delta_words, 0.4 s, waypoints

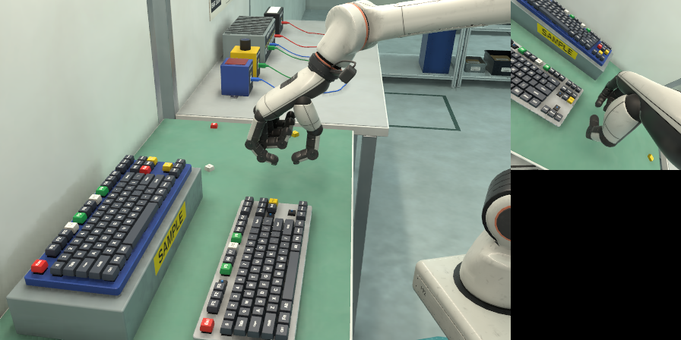R 59 489 932, 7 100 -5, -99 8 11, 11, tips 24 44 155, 25 90 157, 9 62 105, -14 57 94, -30 55 85. Camera 564, 0 47 88, 100 0 0

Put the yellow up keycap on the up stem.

R right 15 away 152 tipaway 1 ccw 21 tipleft 4t500500500i500500500m500500500r500500500l500500500
